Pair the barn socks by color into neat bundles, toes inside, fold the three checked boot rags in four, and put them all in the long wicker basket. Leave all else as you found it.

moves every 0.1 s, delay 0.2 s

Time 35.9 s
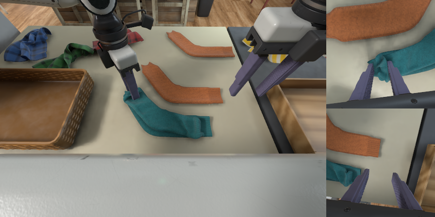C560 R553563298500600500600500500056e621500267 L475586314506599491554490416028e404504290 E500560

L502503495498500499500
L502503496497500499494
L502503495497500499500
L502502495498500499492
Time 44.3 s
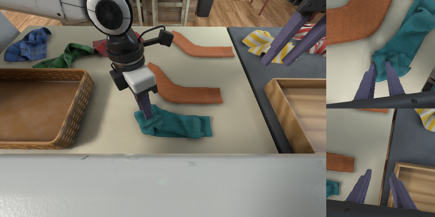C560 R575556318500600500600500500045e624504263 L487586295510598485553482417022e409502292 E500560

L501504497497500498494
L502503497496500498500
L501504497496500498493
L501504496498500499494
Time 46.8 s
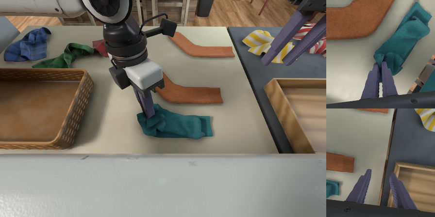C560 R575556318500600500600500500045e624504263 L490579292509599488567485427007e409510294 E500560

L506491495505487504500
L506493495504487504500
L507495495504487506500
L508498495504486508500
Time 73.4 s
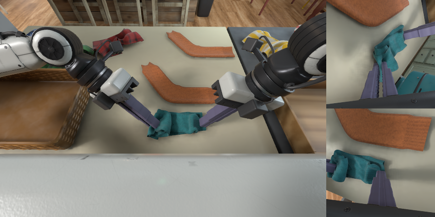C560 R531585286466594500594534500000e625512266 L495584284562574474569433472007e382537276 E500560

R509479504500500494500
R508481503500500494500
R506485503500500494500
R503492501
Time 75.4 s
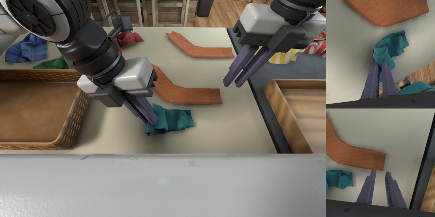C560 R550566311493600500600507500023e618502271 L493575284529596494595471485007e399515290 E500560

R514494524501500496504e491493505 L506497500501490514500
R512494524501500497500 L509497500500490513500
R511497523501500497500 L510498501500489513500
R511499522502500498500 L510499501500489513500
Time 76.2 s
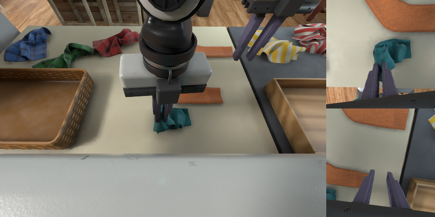C560 R560562332500600503600500500030e613500276 L500572284491600498598509516007e432498297 E500560

R509505524504500500500 L510506501498491508500
R508506523503500500500e496501505 L510506501499491508500
R509507523503500500500e496501504 L509506501499491508500
R508506522504500500500 L507507501498492507500
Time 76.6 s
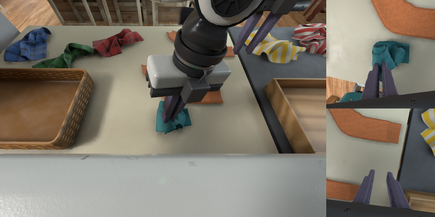C560 R564565342500600508600500500030e611502279 L504574285479597493593522529007e445498297 E500560

R507506520504500500500 L506509501498494507500
R506505518504500500500 L506509501498494507500
R506505515504500499500 L505509501498494507500
R504504513504500500500 L504507501497494507500
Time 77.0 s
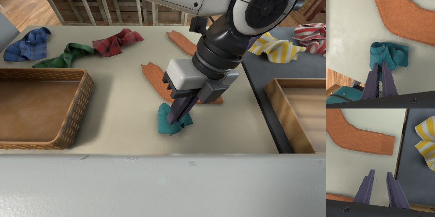C560 R567567351500599513600500500030e610503281 L507578285469594487586534538007e454501297 E500560

R503503510503500500500 L503506500498495506500
R502502505502500500500 L502504500499497504500
hold
hold
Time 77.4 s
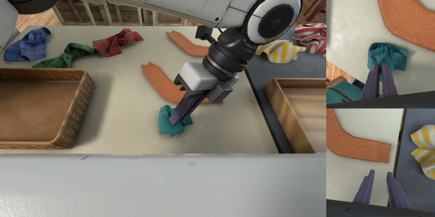C560 R569569355500599517600500500030e610504281 L509580285462591482580542542007e461504296 E500560

R500499500
hold
hold
hold
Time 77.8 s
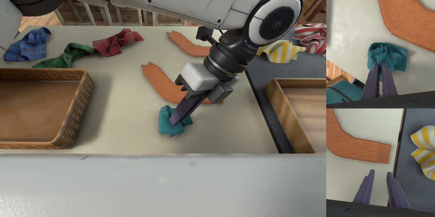C560 R569568355500599517600500500030e610504281 L509580285462591482580542542007e461504296 E500560

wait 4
L500501501499502500500
L501501503499506499500
L502502505499507499500
L502502505499507500500
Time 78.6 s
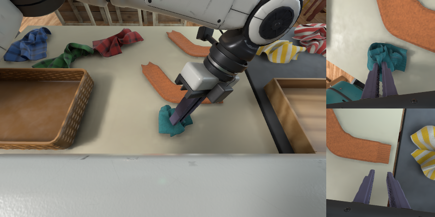C560 R569568355500599517600500500030e610504281 L509580286462591483582542538007e461504296 E500560

L501502505499507500500
L501502505499507499505
L501503503
L502503502500501500517
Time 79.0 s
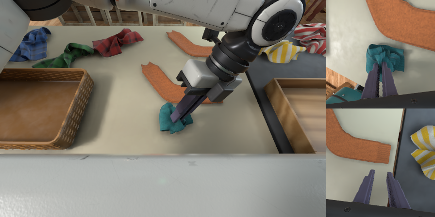C560 R569568355500599517600500500030e610504281 L509581288460591485586542528007e462505296 E500560

hold
L502501501500500500503
L506500502501500497500
L510498503502500494503
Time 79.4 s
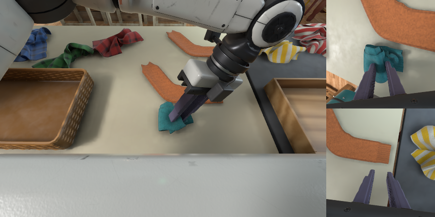C560 R569568355500599517600500500030e610504281 L510581289460591485586542528027e463506296 E500560

L512497504503500492500
L511495504503501492510e491492500
L507488502502504491500e487488500
L502480500501507491510
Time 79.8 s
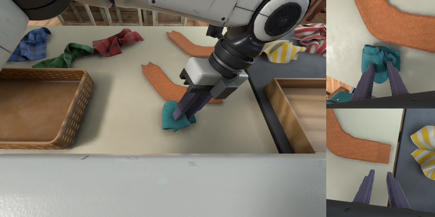C560 R569568355500599517600500500030e610504281 L515580290470595489590532528040e461504296 E500560

L500477500501508491500
L500478500501509491506
L499485500500513494500
L497493500499517497506
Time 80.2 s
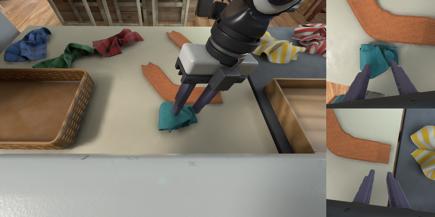C560 R569569355500599517600500500030e610505281 L515571290482598494597518517056e452499297 E500560

L496497500499518498500
L496497500499518498506
R500500500 L495498499499519498500
L494498499498519498507
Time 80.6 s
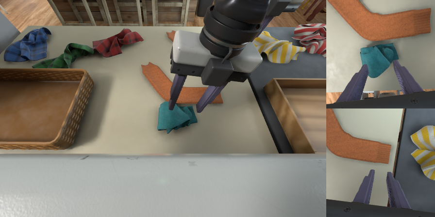C560 R569569355500599517600500500030e610504281 L514569290486599497599514491068e449500297 E500560

L494497499498518498500e490500501
L494498500499518498506
L493498500500518498500
L493498499499519498506
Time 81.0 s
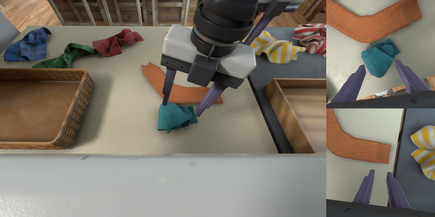C560 R569569355500599517600500500030e610505281 L511568290489599499592510463081e444501298 E500560

L493498499499519498500
L493499499499518498506
L493498499499518498500
L493498499499518498506
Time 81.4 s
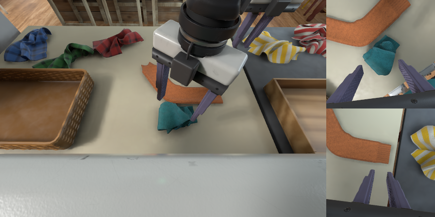C560 R569569355500599517600500500030e610505281 L508567290492600501578507438093e439503299 E500560

L493499500499518498500
L494499500499519498507
L495499500499519498500
L496499499499518498506
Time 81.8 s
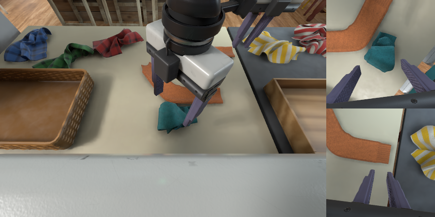C560 R569569355500599517600500500030e610505281 L505566290496600501558503418106e434506300 E500560

L496499499499518498500
L497500500499517498500
L499500500499510498500
L500500500
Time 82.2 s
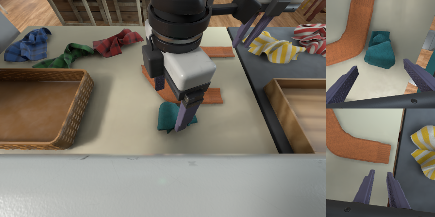C560 R569569355500599517600500500030e610505281 L504566289500600500533500406112e430509300 E500560

L500500500500500500500
hold
L500501500500501501500
L502506500500505500500e502500500
L503511499500508500497
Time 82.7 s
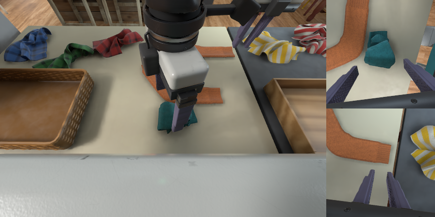C560 R569569355500599517600500500030e610505281 L504566289500600500530500405112e430509300 E500560

L504516499500510500500
L506519499500511500500
L505520499500510500500
L504519499500509500497
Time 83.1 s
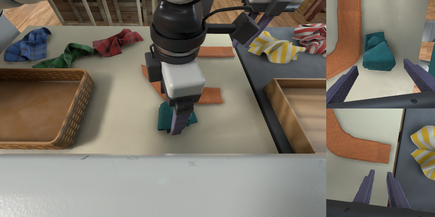C560 R569569355500599517600500500030e610504281 L506572289500600500516500401109e432512301 E500560

L502517499500506500500
L501514500
L500512500
L500510500500500500497
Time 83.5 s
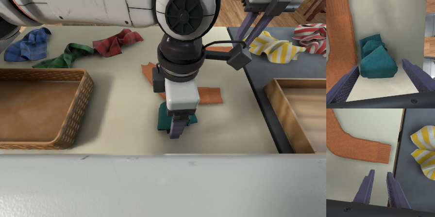C560 R569569355500599517600500500030e610504281 L507580289500600500507500400106e433517302 E500560

L500507501
L500505501500500499497
L500504502
L500503502500500500497
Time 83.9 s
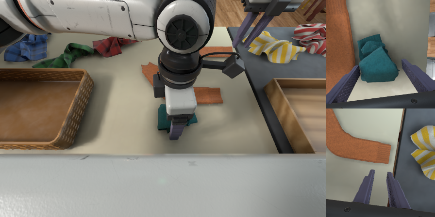C560 R569569355500599517600500500030e610504281 L507583289500600500507500400100e433519302 E500560

L500504502
L500506501500500500497
L500506501
L500505501500500500497
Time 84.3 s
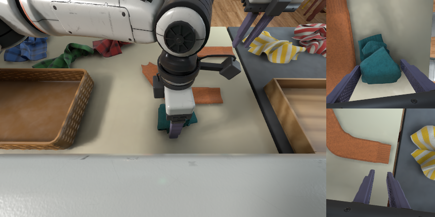C560 R569569355500599517600500500030e610505281 L507585290500600500507500400094e433520302 E500560

hold
L500501500501500500497
L500500500
L500500500500500500497
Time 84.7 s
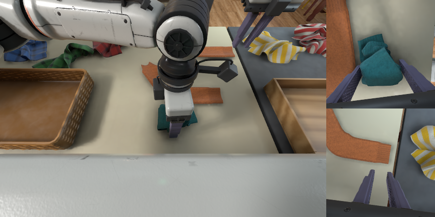C560 R569569355500599517600500500030e610505281 L507587290500600500507500400088e433521302 E500560

hold
L500500500500500500497
hold
L500500500500500500497
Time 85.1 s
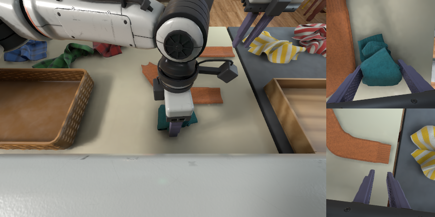C560 R569569355500599517600500500030e610505281 L507587290500600500507500400082e433521302 E500560

hold
L500500500500500500497
hold
L500500500500500500497
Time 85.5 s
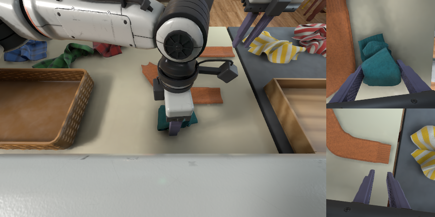C560 R569569355500599517600500500030e610505281 L507587290500600500507500400076e433521302 E500560

hold
hold
L500500500500500500497
hold
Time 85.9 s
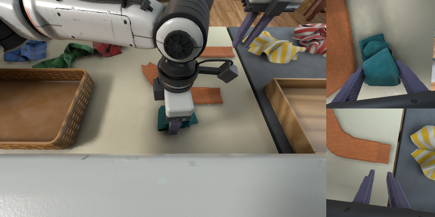C560 R569569355500599517600500500030e610505281 L507587290500600500507500400073e433521302 E500560

L500500500500500500497
hold
hold
hold
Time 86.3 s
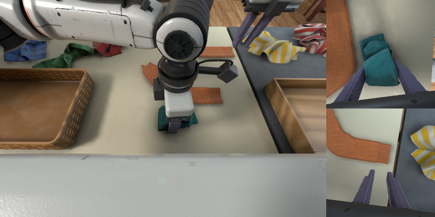C560 R569569355500599517600500500030e610505281 L507587290500600500507500400067e433521302 E500560

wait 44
L500500500500500500497
L500500501500500500496
L500500501500500500509
hold
L500500500500500500497
hold
L500500500500500500497
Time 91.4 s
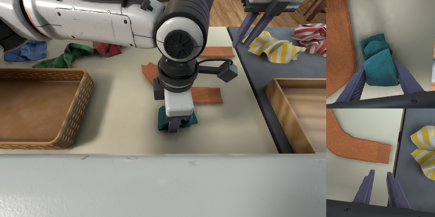C560 R569569355500599517600500500030e610505281 L507587290500600500507500400066e432521302 E500560

hold
L500500500500500500497
hold
hold
hold
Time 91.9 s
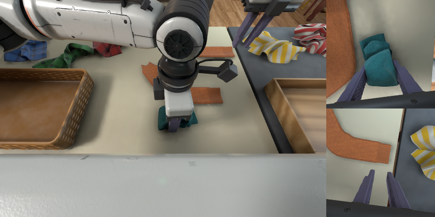C560 R569569355500599517600500500030e610505281 L507587290500600500507500400062e432521302 E500560

L500500500500500500497
hold
L500500500500500500497
hold
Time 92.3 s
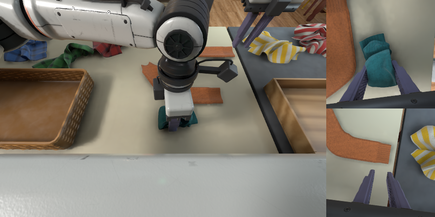C560 R569569355500599517600500500030e610505281 L507587290500600500507500400055e432521302 E500560

L500500500500500500497
hold
L500500500500500500497
hold
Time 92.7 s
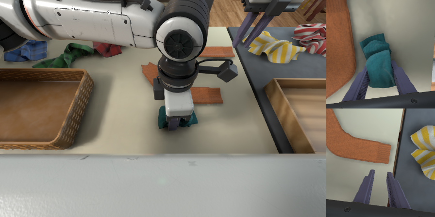C560 R569569355500599517600500500030e610505281 L507587290500600500507500400049e432521302 E500560

L500500500500500500497
hold
L500500500500500500497
hold
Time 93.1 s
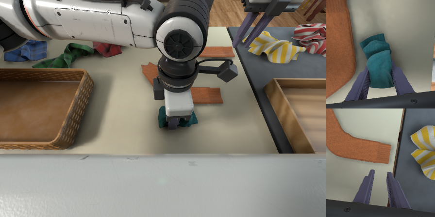C560 R569569355500599517600500500030e610505281 L507587290500600500507500400043e432521302 E500560

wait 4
L500499500500500500497
L500498500
L500496500
L500495500
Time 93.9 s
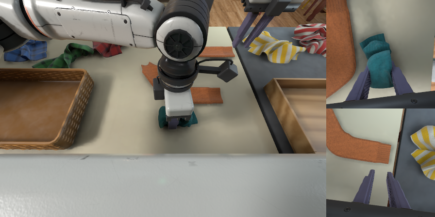C560 R569569355500599517600500500030e610505281 L507586290500600500507500400041e432521302 E500560

L499492500500500500497
L498488500
L497484499500500500497
L496482499
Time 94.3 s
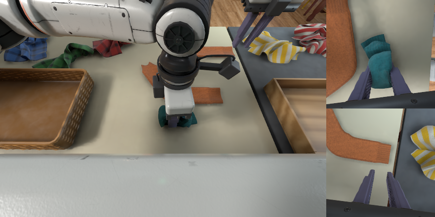C560 R569569355500599517600500500030e610504281 L506583290500600500507500400036e432519302 E500560

L495481500
L494481500
L493482499e494488497
L492483499e493489497
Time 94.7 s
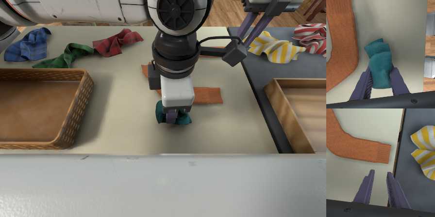C560 R569569355500599517600500500030e610505281 L505576290500600500507500400033e430515301 E500560

L487484499e488491496
L480486499
L474486499
L470486499
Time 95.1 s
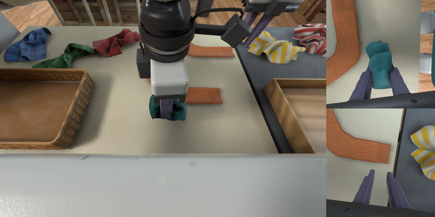C560 R569569355500599517600500500030e610505281 L500568289500600500507500400033e424511299 E500560

L469488499
L470489499
L475491499
L481493500e482493490
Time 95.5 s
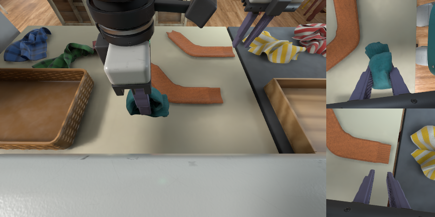C560 R569569355500599517600500500030e610504281 L487562289501600501507500400033e411510295 E500560

L490496500e490491493
hold
hold
hold
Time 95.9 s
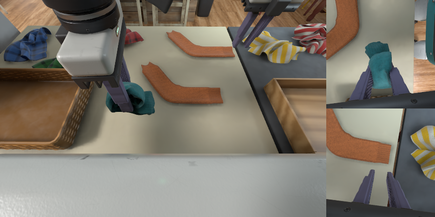C560 R569569355500599517600500500030e610505281 L480560289501600500507500400033e406508292 E500560

hold
hold
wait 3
L490499501
L478498504
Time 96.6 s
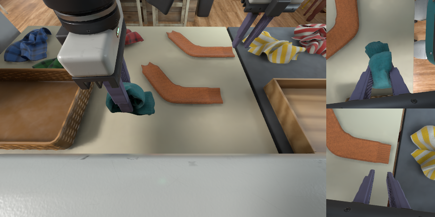C560 R569569355500599517600500500030e610505281 L480560289500600500507500400033e406508293 E500560

L468497506e469503482
L462497507e464497474
L456496508e462501470
L451495508e462509468
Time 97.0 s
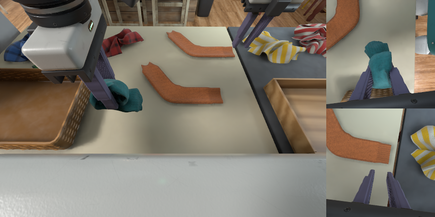C560 R569569355500599517600500500030e610505281 L467559291501600500507500400033e394509285 E500560

L448495508e465511466
L448496508e469511465
L450497507
L451498505
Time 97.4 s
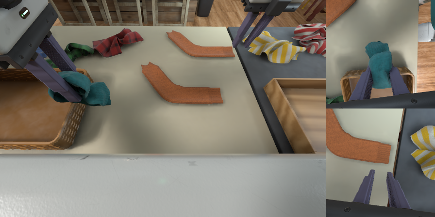C560 R569569355500599517600500500030e610504281 L445557295501600500507500400033e378513269 E500560

L453500501
L454501498
L454503496
L454505495
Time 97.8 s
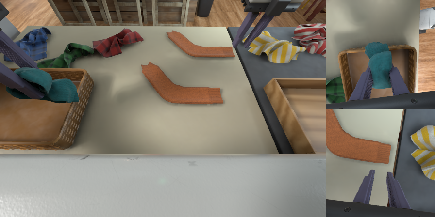C560 R569569355500599517600500500030e610505281 L424557295501600500507500400033e368519254 E500560

L454505494
L454505493
L456506493
L458507493
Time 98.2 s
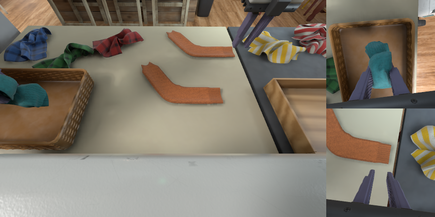C560 R569569355500599517600500500030e610505281 L404559292501600500507500400033e364524237 E500560

L461508493
L464508493
L469512494500501501500
L475516495
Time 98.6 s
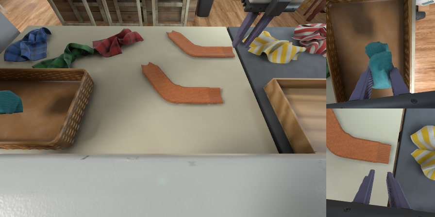C560 R569569355500599517600500500030e610505281 L386562289501600500507500400033e363527225 E500560

L478520495500501501500
L480522495500501501500
L482522495500502500500
L484521496e501503488
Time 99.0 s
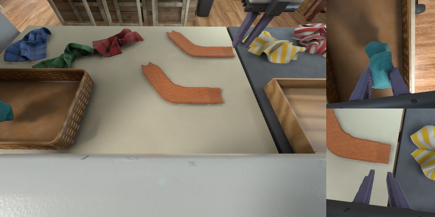C560 R569569355500599517600500500030e610505281 L376571287500600500505500400033e363528217 E500560

L487518497e500503491
L490516499e500502494
L492514500e500500495
L493513499e500500496
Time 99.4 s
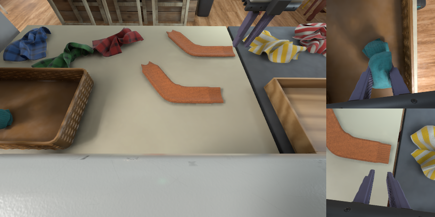C560 R569568355500599517600500500030e610504281 L370579286501600500503500400033e364528213 E500560

L494511499e500500496
L496509499e500500497
Le500500499
L499501500
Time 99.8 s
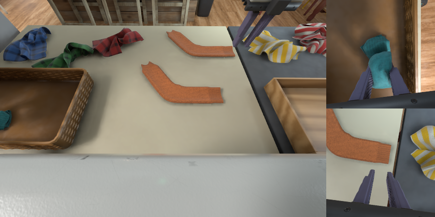C560 R569568355500599517600500500030e610504281 L368584285500600500503500400033e364528211 E500560

hold
hold
R496501504501504500507 L500501500500500500507
R491503508501508500514 L500502500500500500529
R487505510501509499500
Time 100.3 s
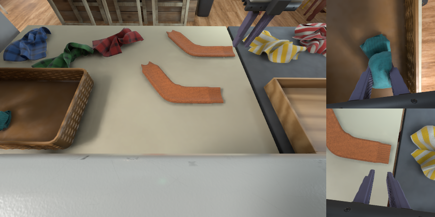C560 R568568356500598518600500498030e610504282 L367584285500600500503500400033e364528211 E500560

R485506513502509499521 L500501500500500500538
R482506515502509500500
R479507517502509500507 L500499500
R477508519502509499500 L500494501
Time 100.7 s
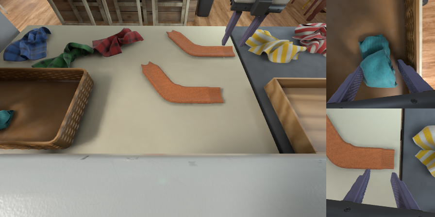C560 R562571361504598519599500484051e602504287 L367585285500600500503500400083e364528211 E500560

R477508519501509499507e470500517 L501487501
R477508519501508500500 L501481502
R476508519502508500507 L501476502500500500503
R477509519502509500500 L502474502
